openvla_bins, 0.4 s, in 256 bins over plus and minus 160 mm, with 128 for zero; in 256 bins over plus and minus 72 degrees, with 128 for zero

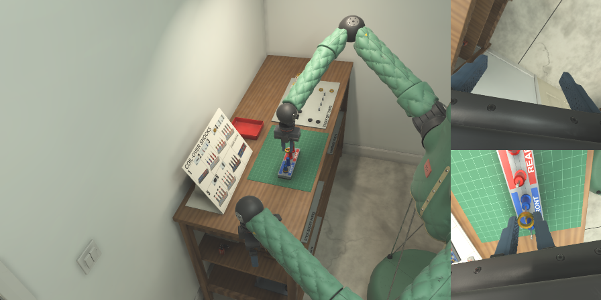R 289 -6 1832, 12 73 67, 93 15 -34, 24. L 100 336 1348, 13 73 67, -3 68 -73, 110. Base. Camera 1395, -12 -73 -67

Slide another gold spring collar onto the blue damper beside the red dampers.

132 148 148 128 128 128 1 128 128 128 128 128 128 255 128 128 128
